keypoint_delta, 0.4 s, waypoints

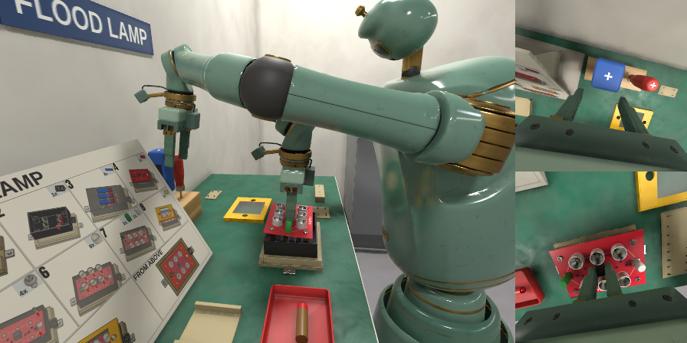R 67 275 613, -6 100 6, 18 -5 98, 15. L -198 150 675, -17 98 4, 18 -1 98, 64. Base. Camera 1137, -1 27 96, 100 3 0

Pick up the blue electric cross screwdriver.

R507511495501499517495500488 L488513501500499503500501503 B500500500
